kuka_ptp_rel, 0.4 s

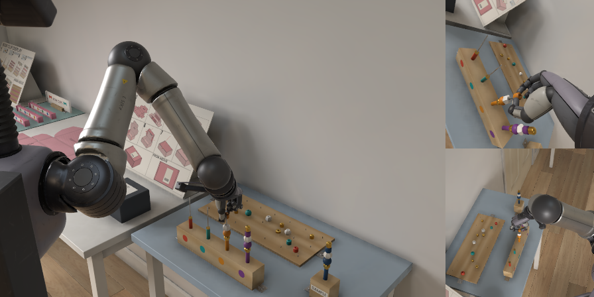R joints 133 -3 -59 140 -62 61 48, 316 -370 143, 1 0 -100, 98 -22 1, 5, tips 14 25 91, 15 49 92, 6 37 59, -8 35 53. Torso joints 786. Base. Camera -625 -527 764, 90 16 -41, 17 -99 -1

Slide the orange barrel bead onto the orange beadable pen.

PTP_REL {A1 -2.27, A2 2.02, A3 1.93, A4 -0.79, A5 3.25, A6 0.49, A7 -2.48}
GRIP(2.4)
